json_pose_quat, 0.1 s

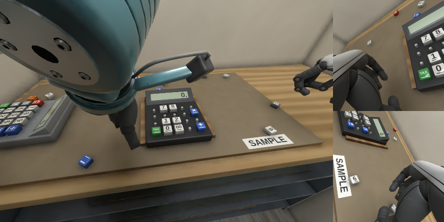R 515 -350 964, 0 0 -100, 67 74 0, 21, tips 16 22 106, 17 72 108, 6 44 74. L 436 77 939, -5 -4 -100, -84 -54 6, 22, tips 16 -21 107, 17 -73 108, 7 -44 74. Base. Head 0 40. Camera 264 0 1141, 76 0 -64, 0 -100 0
{"right": {"position": [0.515, -0.350, 0.964], "rotation": [0.000, -0.359, -0.933, 0.001], "gripper": 0.021, "thumb": [0.016, 0.022, 0.106], "index": [0.017, 0.072, 0.108], "middle": [0.006, 0.044, 0.074]}, "left": {"position": [0.436, 0.077, 0.939], "rotation": [0.027, 0.877, -0.480, -0.011], "gripper": 0.022, "thumb": [0.016, -0.021, 0.107], "index": [0.017, -0.073, 0.108], "middle": [0.007, -0.044, 0.074]}, "base": [0.000, 0.000, 0.000], "head": [0.000, 0.700]}

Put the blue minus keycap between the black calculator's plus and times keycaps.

{"left": {"position": [0.420, 0.130, 0.931], "rotation": [0.013, 0.941, -0.337, -0.005], "thumb": [0.016, -0.022, 0.107], "index": [0.017, -0.072, 0.108]}, "head": [-0.001, 0.701]}
